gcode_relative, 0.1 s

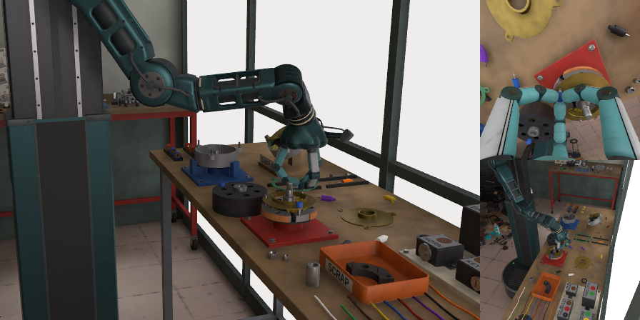R 246 465 85, 0 0 -100, 45 -89 0, 9, tips 0 -12 136, 11 6 135, -12 7 136. Base. Camera 1342 -159 480, -89 38 -26, 39 92 2

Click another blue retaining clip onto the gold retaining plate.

G91 G1 X0.2 Y0.5 Z-1.0 A0.0 B0.0 C0.0 S10.8
